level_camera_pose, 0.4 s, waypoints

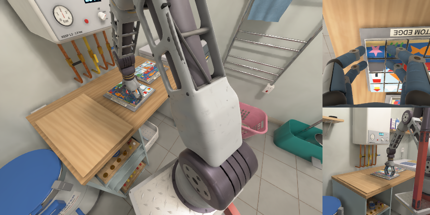R -163 493 507, 1 100 0, -86 0 52, 41, tips 18 -29 146, 18 29 147, -18 28 146, -18 -28 147. Base. Camera 1345, 0 75 66, 100 0 0
R459623377501600500414500552041t500500500i500500500m500500500r500500500 B500500500

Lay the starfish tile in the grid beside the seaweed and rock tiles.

R464601387501600500414500552060t500491500i500509500m500509500r500491500
